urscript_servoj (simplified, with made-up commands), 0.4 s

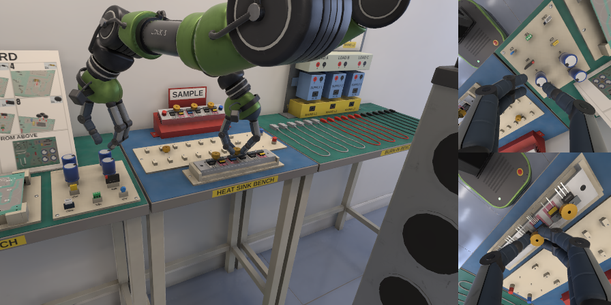R joints -43 20 51 -6 -111 -8, 390 48 57, 1 0 -100, 64 77 1, 12, tips 0 -14 145, 12 14 146, -12 17 147. L joints 17 -10 97 -22 -53 -144, 432 365 112, 0 -1 -100, 70 71 0, 24, tips 0 21 146, 12 -20 147, -12 -20 146. Torso joints 829. Base. Camera -219 439 392, 77 -46 -43, -48 -87 7
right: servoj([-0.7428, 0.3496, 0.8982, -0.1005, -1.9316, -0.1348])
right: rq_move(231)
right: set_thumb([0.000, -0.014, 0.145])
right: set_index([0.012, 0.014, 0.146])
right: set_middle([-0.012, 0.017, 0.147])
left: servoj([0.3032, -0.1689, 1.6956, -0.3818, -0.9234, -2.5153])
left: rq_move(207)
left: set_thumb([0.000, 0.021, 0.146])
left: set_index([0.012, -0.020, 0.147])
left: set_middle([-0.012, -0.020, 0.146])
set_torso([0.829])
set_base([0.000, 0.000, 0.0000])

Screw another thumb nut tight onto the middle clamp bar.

right: servoj([-0.6060, 0.2838, 0.9947, 0.4571, -1.8030, 0.7223])
right: rq_move(255)
right: set_thumb([0.000, -0.010, 0.144])
right: set_index([0.012, 0.010, 0.144])
right: set_middle([-0.012, 0.014, 0.146])
left: servoj([0.3018, -0.1699, 1.6974, -0.3830, -0.9243, -2.5138])
